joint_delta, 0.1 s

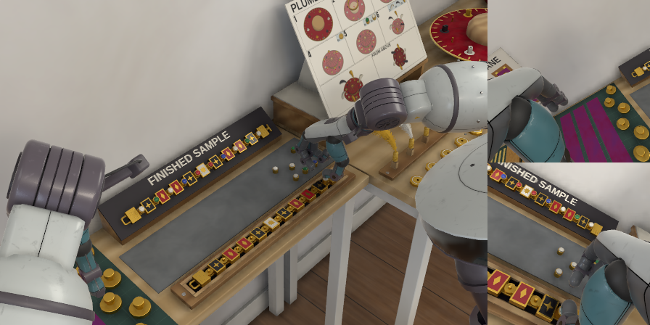R joints 110 77 -72 130 -121 68 -118, 659 -299 814, 0 11 -99, 100 -4 -1, 11, tips 24 36 134, 26 80 135, 9 54 93. L joints 129 69 -54 123 80 -97 49, 641 322 1079, 0 0 -100, -100 0 0, 119, tips 22 14 152, 30 -130 154, 6 -130 154. Torso joints 240. Base. Camera 72 514 1689, 55 -53 -64, -73 -69 -5

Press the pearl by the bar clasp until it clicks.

R511481510491500527513505t499495504i500500500m500500500 L500500500500500500500500 B500500500
